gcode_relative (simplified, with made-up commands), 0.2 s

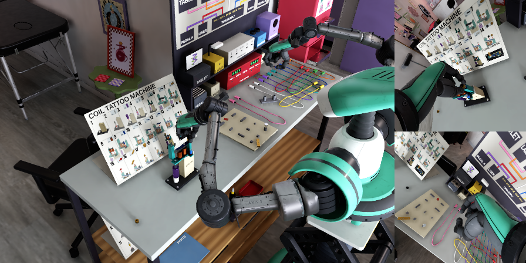R 476 -264 1199, 0 1 -100, 98 18 0, 5, tips 18 33 106, 18 62 108, 7 43 74, -10 40 66, -21 39 60. L 544 193 1085, 4 1 -100, -99 -16 -4, 0, tips 7 -37 126, 23 -55 126, 7 -44 75, -10 -41 67, -21 -40 60. Base. Camera -125 922 1950, 50 -58 -65, -76 -65 0

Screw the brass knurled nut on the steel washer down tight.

T2 M100 (thumb) -7.9 9.0 1.1
T2 M100 (index) 5.5 -8.7 2.7
